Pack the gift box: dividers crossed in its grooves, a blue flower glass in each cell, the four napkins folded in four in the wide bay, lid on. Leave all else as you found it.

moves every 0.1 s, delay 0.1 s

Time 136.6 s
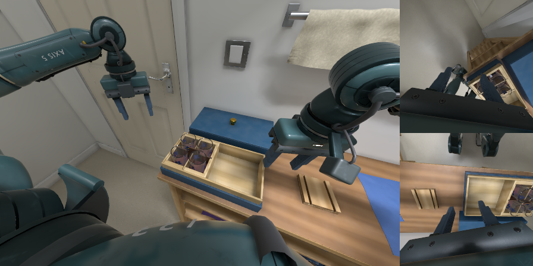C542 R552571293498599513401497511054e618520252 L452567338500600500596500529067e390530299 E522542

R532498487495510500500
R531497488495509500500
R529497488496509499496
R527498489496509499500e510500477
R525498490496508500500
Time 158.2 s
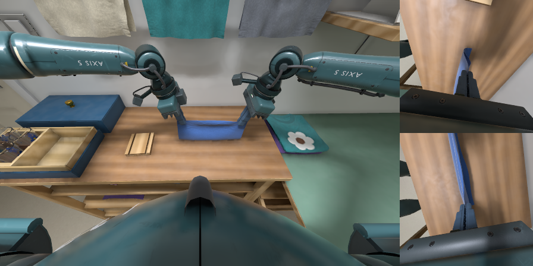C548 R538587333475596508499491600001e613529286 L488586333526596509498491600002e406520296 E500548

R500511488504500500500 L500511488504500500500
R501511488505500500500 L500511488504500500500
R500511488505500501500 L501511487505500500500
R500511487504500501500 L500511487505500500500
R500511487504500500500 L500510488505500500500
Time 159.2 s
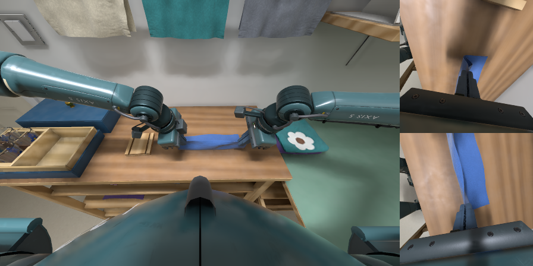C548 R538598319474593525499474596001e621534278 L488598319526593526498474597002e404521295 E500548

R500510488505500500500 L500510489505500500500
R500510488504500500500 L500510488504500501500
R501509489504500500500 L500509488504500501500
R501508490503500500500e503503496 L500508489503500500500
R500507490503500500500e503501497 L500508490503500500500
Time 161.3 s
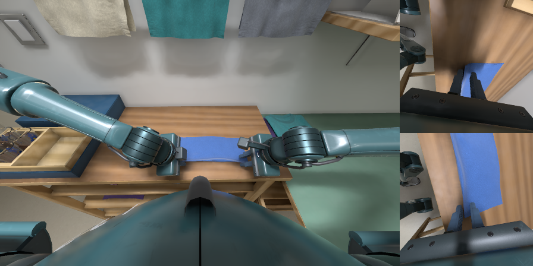C548 R539606307474590536499462593017e625540273 L488606306526589537498463593018e406527297 E500548

R516496500 L486497500
R516495501 L486496500
R514493502 L485494500
R513490503 L486491500
R511486504 L489488500
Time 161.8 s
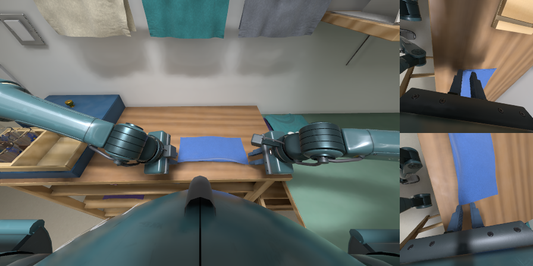C548 R547603307474590536499462593017e630539263 L480603306526589537498462593018e397525291 E500548

R510485506 L491485501
R508486507499503500500 L492486502500502501500e492487488
R506489507497507500503 L494488502500504502503
R504493507496510499500 L496491501500508504500
R502496508495513499504 L498494501500511505500
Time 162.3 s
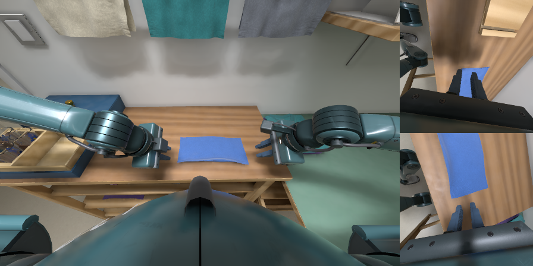C548 R551596310476591535505465594020e632537259 L476596307525590536503462593021e392520285 E500548

R502498508494515499500 L499497501500513505500
R502499507494515500500e492492515 L500498501500514506503
R502498508494515500500 L500498501501514506500
R502498508494515499504 L500498501501514506500
R502498508494515499500 L499498501500514506500
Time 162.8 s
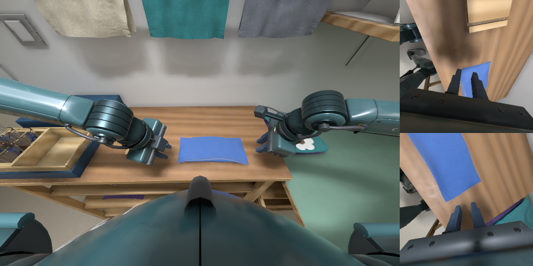C548 R552595315486594530530475592026e628534266 L475595307524592530529463588024e392516284 E500548

R502498508494515499500 L499498501500514506505e505491500
R502498508494516499500 L499498501500514506500
R502498508494516500504 L499498501501514507500
R502498508494516500500 L499497501501514507500
R502498507494515499500 L500497501500515506504
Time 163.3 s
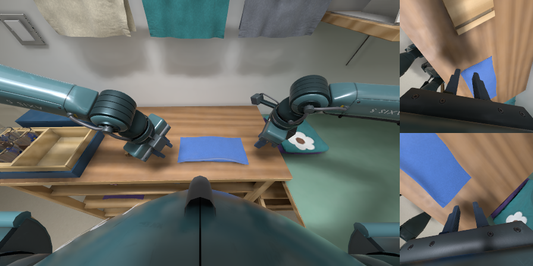C548 R553593319494597522556485582030e624532273 L475593308520595525555468577029e395512284 E500548

R501498507494515499500 L500498501500514506500
R501498508494516499505 L499498501500514506500
R501498508494516500500e491493510 L499498501500514506500
R501498507494515500500 L499498502501514506504
R501498507494515499500 L499498501501514506500
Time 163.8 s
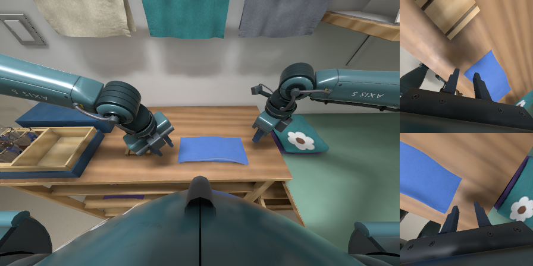C548 R554592323500599512577493564035e619530279 L474592308515597521577475559037e397510285 E500548

R501498507494514499503 L499498501500514506500e507493502
R501498507494514500500 L499498501500513506500
R501498506494514500500 L499498501500512506503
R501498506495514499500 L499498501500512505500
R501498506495513499504 L499498501500512505500
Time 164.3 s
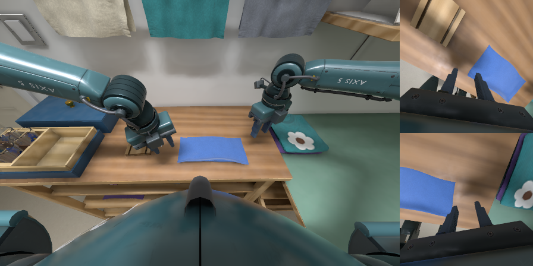C548 R554591326502600500591498542038e615528284 L474591309509598518591484538040e400508286 E500548

R501498506495513499500 L499498502501512505500
R500498506495513500500 L499498502501512505504
R500498506495512500500 L499498501500511505500
R500499506495511500500 L500498501500510505500
R500499505496510499500 L500498501500510504500
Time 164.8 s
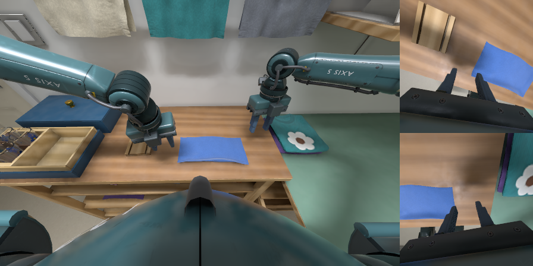C548 R555590330502599490598500519042e612528287 L473590310504598517598493517044e402507288 E500548

R501498505496510499504 L499498501500509504500
R500498504497510500500 L499499501500508504500
R500499504497508500500 L499499501501507503503
R500499502498505500500 L500499501500505502500
L500500500500502501500
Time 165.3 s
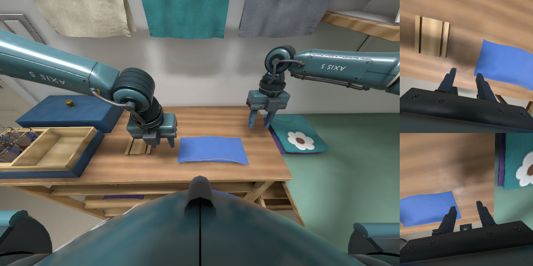C548 R555589332500598483600500502046e609528290 L473589310500598518600500502047e404506288 E500548

R500500500 L500500500
hold
hold
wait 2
R491502500 L509502500e510496504
R482504501 L518504499
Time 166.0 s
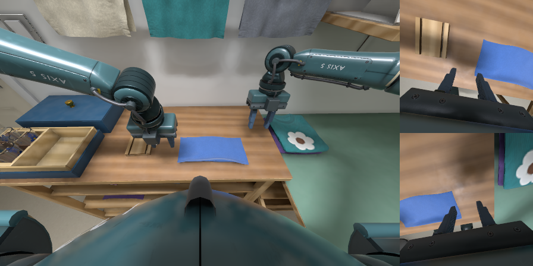C548 R555589332500598483600500501046e609528290 L473589310500598517600500501047e405506289 E500548

R476505502499500499500 L524505499501500500500
R473505502 L528505500
R470505501499500500500e478499515 L530505500
R468506501e476499515 L532506499501500500500
R467506502499500500500 L533506499
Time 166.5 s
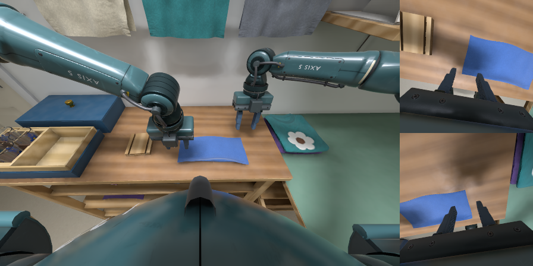C548 R542592332501598481600499502046e600529296 L486592310499598518600500501047e418505295 E500548

R466507502 L534506499501500499500
R467506502499500500500 L533506500501499499500
R468507501 L532507500
R470509500 L529509500501500500500e532504506
R474511499 L526511501
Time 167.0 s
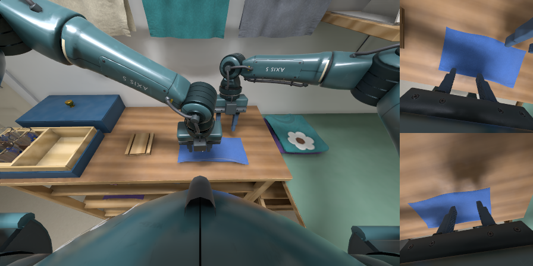C548 R524595333501598480600499502046e586530304 L503595310500598520600500502047e436507301 E500548

R478512499 L522512502
R482511499 L518512502
R490507499 L510507502
R496502499
L500500500
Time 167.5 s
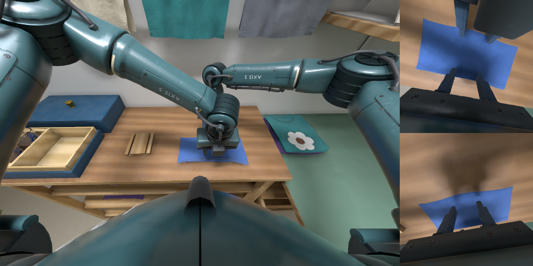C548 R514601333501598480600499502046e577533307 L514601310500598520600500502047e448511303 E500548

hold
hold
hold
R500500500499500500500
R500502500 L500502500
R500506498 L500506501
